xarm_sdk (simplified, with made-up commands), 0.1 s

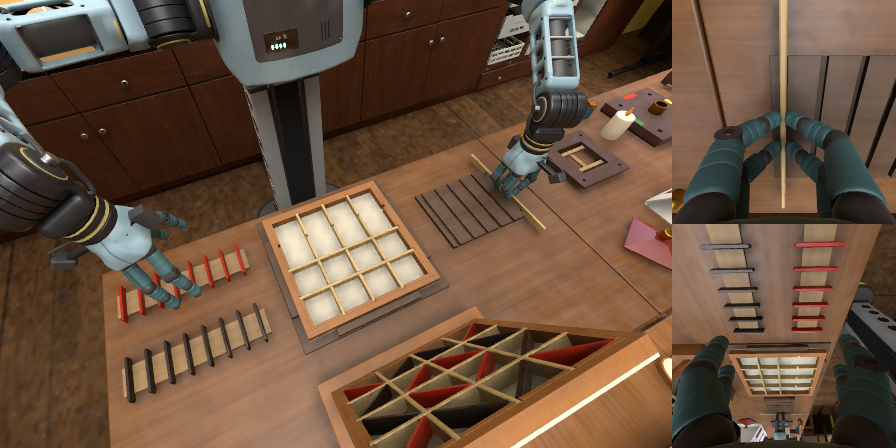R 445 -353 172, 0 30 -95, -100 1 0, 112, tips 19 -66 131, 19 66 131, -19 66 131, -19 -66 131. L 481 365 25, 0 0 -100, -1 -100 0, 1, tips 19 7 131, 19 -9 131, -19 -9 131, -19 8 131. Base. Camera 767 -214 622, -51 22 -83, 42 91 -1
right.set_servo_cartesian([444.6, -353.0, 172.4, 180.0, 17.4, -90.7])
right.set_gripper_position(850)
right.move_thumb(18.6, -65.9, 131.2)
right.move_index(18.6, 65.7, 131.2)
right.move_middle(-18.6, 65.7, 131.2)
right.move_ring(-18.6, -65.7, 131.2)
left.set_servo_cartesian([480.8, 364.8, 25.3, 179.9, -0.1, -0.6])
left.set_gripper_position(5)
left.move_thumb(18.8, 7.5, 131.0)
left.move_index(18.6, -9.3, 131.4)
left.move_middle(-18.6, -9.2, 130.8)
left.move_ring(-18.6, 7.9, 131.1)
base.move(0.0, 0.0, 0.0)

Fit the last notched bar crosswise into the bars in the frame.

right.set_servo_cartesian([444.5, -353.0, 172.5, 180.0, 17.4, -90.7])
left.set_servo_cartesian([480.7, 364.7, 25.8, 179.9, 0.0, -0.6])
left.set_gripper_position(0)
left.move_thumb(18.8, -20.0, 112.5)
left.move_index(18.6, 31.1, 99.0)
left.move_middle(-18.6, 29.1, 101.3)
left.move_ring(-18.6, -29.5, 100.6)
